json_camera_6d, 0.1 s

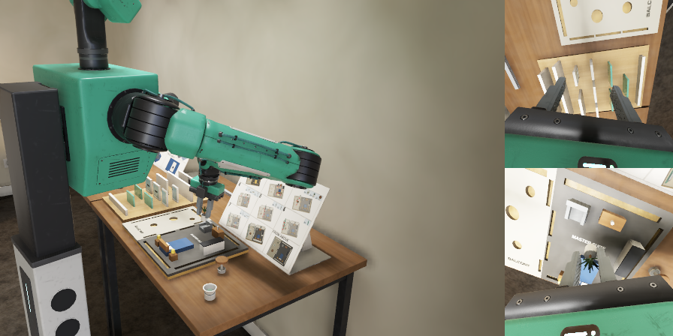R -169 156 1456, -16 91 38, 90 30 -33, 25. L -332 -51 1658, -4 95 32, -95 7 -31, 72. Base. Camera 757, 3 -94 -33
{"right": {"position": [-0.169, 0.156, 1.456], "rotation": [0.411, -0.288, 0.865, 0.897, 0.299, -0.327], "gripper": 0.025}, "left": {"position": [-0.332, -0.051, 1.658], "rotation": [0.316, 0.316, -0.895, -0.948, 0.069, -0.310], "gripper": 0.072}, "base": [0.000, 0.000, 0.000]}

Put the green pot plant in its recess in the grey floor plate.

{"right": {"position": [-0.189, 0.135, 1.503], "rotation": [0.412, -0.296, 0.862, 0.893, 0.320, -0.316], "gripper": 0.001}, "left": {"position": [-0.332, -0.051, 1.658], "rotation": [0.316, 0.316, -0.895, -0.948, 0.069, -0.310], "gripper": 0.072}, "base": [0.000, 0.000, 0.000]}
